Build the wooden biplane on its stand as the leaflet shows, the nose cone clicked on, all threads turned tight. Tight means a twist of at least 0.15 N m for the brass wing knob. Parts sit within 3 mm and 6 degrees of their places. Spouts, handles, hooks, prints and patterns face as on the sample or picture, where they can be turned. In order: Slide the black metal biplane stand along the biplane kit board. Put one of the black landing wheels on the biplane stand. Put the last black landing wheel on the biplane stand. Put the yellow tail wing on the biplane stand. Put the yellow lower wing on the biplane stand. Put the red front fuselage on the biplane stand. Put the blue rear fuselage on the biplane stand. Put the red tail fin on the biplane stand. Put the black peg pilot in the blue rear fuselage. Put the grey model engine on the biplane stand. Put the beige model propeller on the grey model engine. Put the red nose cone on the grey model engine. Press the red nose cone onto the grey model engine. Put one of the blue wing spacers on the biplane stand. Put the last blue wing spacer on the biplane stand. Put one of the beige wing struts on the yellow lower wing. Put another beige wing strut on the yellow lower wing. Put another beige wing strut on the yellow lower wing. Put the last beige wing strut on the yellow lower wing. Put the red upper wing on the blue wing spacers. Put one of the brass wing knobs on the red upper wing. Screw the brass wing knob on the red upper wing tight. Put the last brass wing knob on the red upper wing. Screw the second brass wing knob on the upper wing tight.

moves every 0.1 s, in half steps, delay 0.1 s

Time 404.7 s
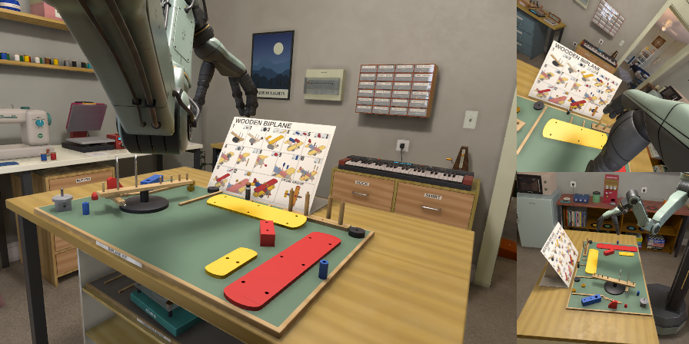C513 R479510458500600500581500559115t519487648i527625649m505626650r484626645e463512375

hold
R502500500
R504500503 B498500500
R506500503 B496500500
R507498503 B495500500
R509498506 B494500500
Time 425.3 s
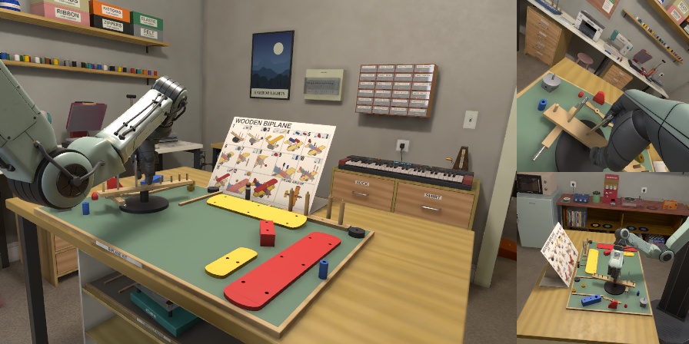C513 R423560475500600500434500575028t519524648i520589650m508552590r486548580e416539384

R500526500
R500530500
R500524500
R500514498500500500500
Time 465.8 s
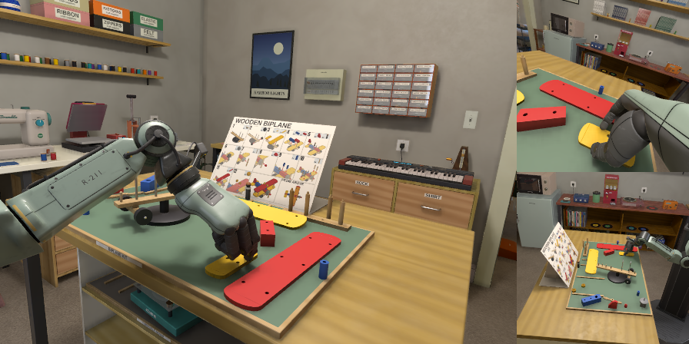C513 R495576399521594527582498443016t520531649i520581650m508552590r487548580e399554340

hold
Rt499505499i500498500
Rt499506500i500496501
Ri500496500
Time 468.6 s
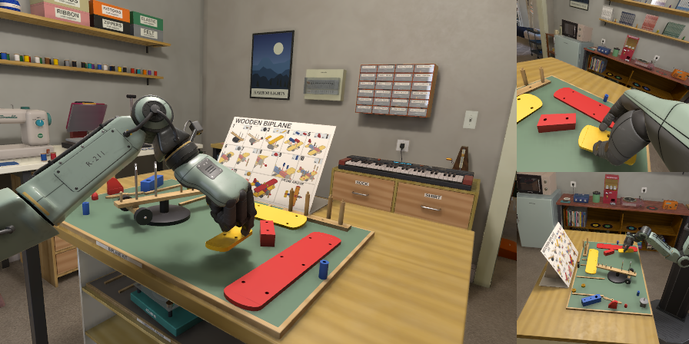C513 R492562408518594529589498454013t518534649i520578651m508555574r487552566e404553346

R473464576500466502500t504525492i504475491m500500501r500500501
R473466578502466500500t504528490i505472489
R473470576502464500500t503525492i504475491
R471474578502464502500t504529490i504472489
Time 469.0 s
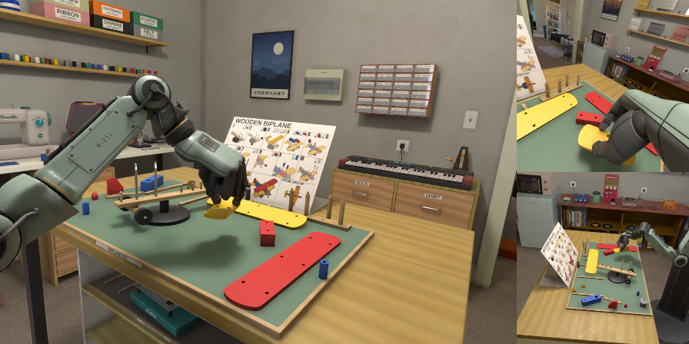C513 R485554425509594533598498479013t518534649i522578651m508554575r487552567e408552354

R471476578502464502500t504532488i504469487
R473478578502464500500t505536486i507465485m500500501
R473480580502464500500t505539484i507462483
R471482580502464502500
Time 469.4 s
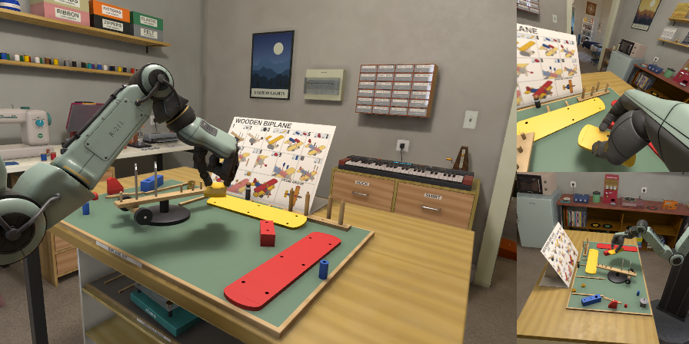C513 R479550441500594534600499503013t518533649i520578651m508554575r487552567e411550360

R471484580502464502500
R473486580502464502500
R473490580502464500500
R473498580502464500500
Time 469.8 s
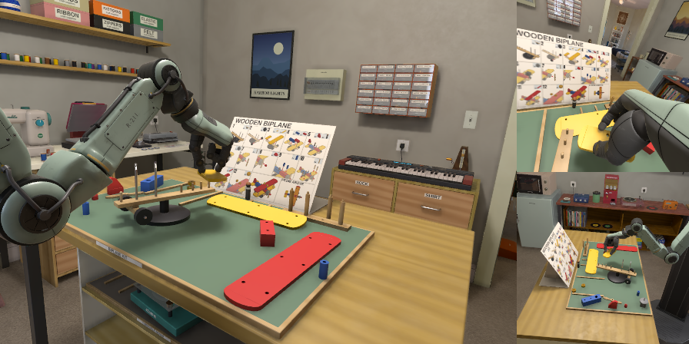C513 R472546461488594532594500534013t516534649i523578651m508555576r487552567e416545371

R471506578502466502500
R478516565502472502500
R485526548502480500500
R491528525502488500500
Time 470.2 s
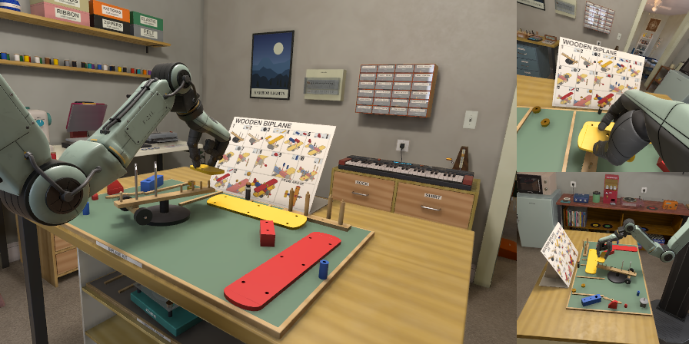C513 R466548477481594528584501555012t516535649i523578651m508555576r487552567e418542378

R497526507
R500518500t507536486i504465484
R500512498t506529490i503471489m500500499
Rt505521494i501478493m500500498r499501499
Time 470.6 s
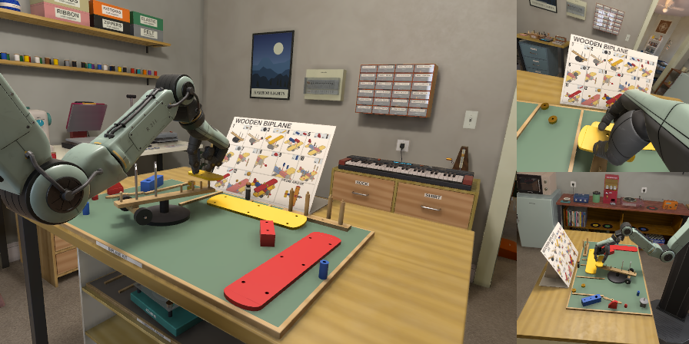C513 R465553479479594528581501558013t516534649i523578651m508555576r487552567e418543376

R500502500t504518495i500481494m500500499r500500499
hold
R500500500m500500501r500499501
hold
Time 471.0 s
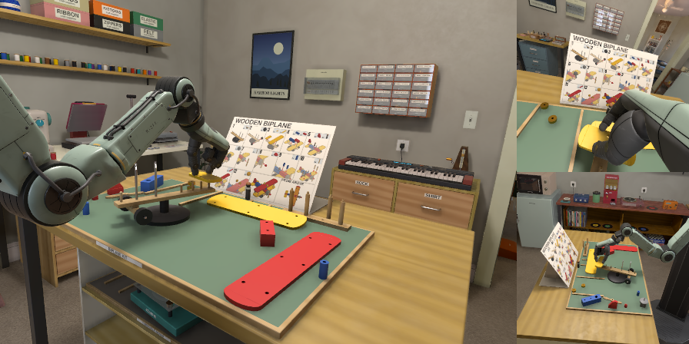C513 R465553479479594528582501558013t518534649i520578651m508554574r486552566e418543376

hold
hold
hold
hold
